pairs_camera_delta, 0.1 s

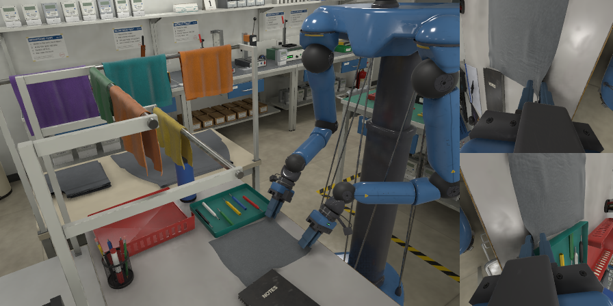R 161 242 1308, -43 90 -1, -70 -35 -62, 16. L 259 315 1152, -56 82 16, 70 36 62, 16. Base. Camera 834, -5 -89 -45

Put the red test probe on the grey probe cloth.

R: position x=+10 y=-4 z=+4 rotation rx=+0.5 ry=+0.4 rz=-0.8 | L: position x=+10 y=-4 z=+4 rotation rx=+0.5 ry=+0.4 rz=-0.8
